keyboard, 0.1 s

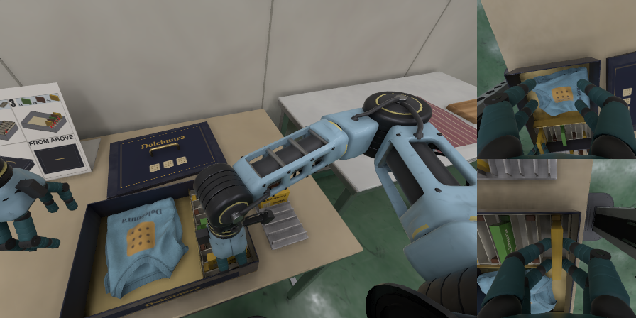R -22 459 159, 0 100 0, 30 0 -95, 10, tips 18 -13 131, 19 14 131, -19 14 131, -19 -13 131. L -355 362 175, 0 100 1, -13 0 99, 59, tips 18 38 131, 19 -38 131, -19 -38 131, -19 38 131. Base. Head -17 46. Camera 553, 0 72 69, 100 0 0

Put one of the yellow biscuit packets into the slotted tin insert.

R> f3 x10
